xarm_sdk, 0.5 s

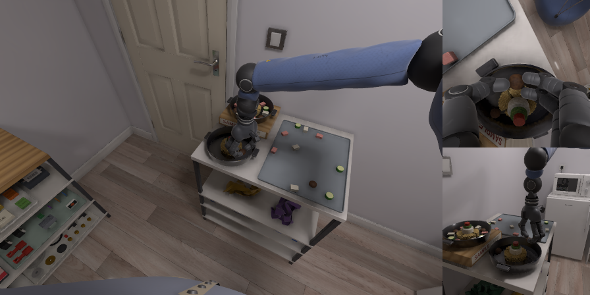R 711 123 65, 0 -1 -100, -72 70 -1, 20, tips 0 -23 159, 15 20 160, -15 20 159. Camera 132 24 740, 63 22 -75, 32 -95 0
arm.set_servo_cartesian([710.5, 123.4, 65.3, -179.7, -0.2, -134.1])
arm.set_gripper_position(114)
arm.move_thumb(0.0, -23.2, 158.6)
arm.move_index(15.2, 19.9, 160.2)
arm.move_middle(-15.2, 19.5, 159.5)

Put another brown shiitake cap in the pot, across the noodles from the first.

arm.set_servo_cartesian([711.6, 123.3, 49.9, -178.3, -11.1, -133.7])
arm.set_gripper_position(32)
arm.move_thumb(0.0, -20.4, 157.1)
arm.move_index(15.2, 17.7, 159.0)
arm.move_middle(-15.2, 17.6, 158.6)
